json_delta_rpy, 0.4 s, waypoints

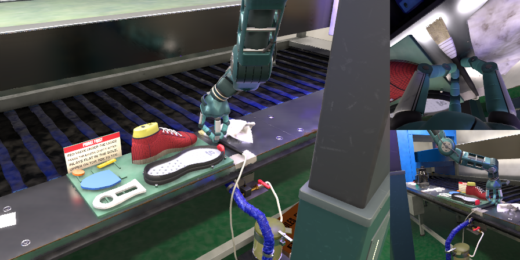R 413 -292 814, 0 -1 -100, -94 -34 1, 6, tips 0 -5 145, 19 11 151, -6 3 151. Base. Camera -250 583 1400, 58 -68 -45, -76 -65 0

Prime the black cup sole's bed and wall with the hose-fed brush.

{"arm": {"position": {"x": -25.1, "y": 5.4, "z": 43.1}, "rotation": {"roll": 0.0, "pitch": -0.5, "yaw": 0.2}, "grip": 0.11, "thumb": {"thumb_x": 0.0, "thumb_y": 11.0, "thumb_z": -7.2}, "index": {"index_x": -32.9, "index_y": -19.3, "index_z": -23.4}, "middle": {"middle_x": 29.9, "middle_y": -16.8, "middle_z": -26.9}}, "base": {"forward": 0.1, "left": 0.0, "turn_left": 0.0}}
